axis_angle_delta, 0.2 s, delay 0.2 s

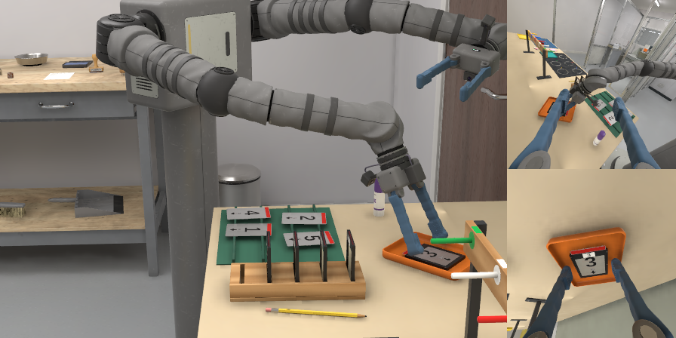R 795 -82 35, 48 0 -88, -1 100 0, 82. L 706 112 306, -4 -96 -28, -99 0 14, 90. Camera 1453 -1285 627, -65 69 -31, 73 68 -2

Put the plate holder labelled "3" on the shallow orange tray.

right position: -1.5 0.0 8.4; rotation: -0.06 1.00 -0.07 0.1
left position: 0.0 0.0 0.0
